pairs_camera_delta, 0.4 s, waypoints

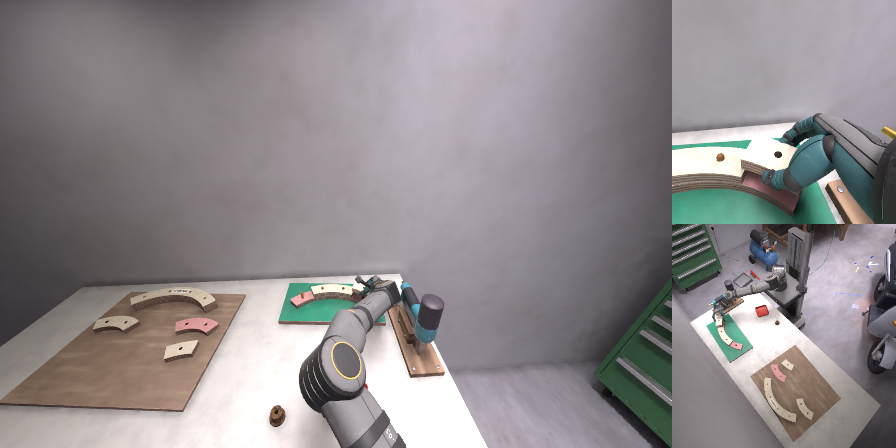R 106 245 841, -49 53 69, 56 -42 72, 38, tips 13 15 105, 17 65 105, 4 65 105. Base. Camera 670, 0 -90 -44

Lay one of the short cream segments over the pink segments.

position x=+0 y=+5 z=+1 rotation rx=+0.0 ry=+0.3 rz=-0.5 grip=-15 thumb thumb_x=+1 thumb_y=+21 thumb_z=-5 index index_x=+0 index_y=-15 index_z=-3 middle middle_x=+0 middle_y=-5 middle_z=-1 | base forward=+0 left=+0 turn_left=+0.0
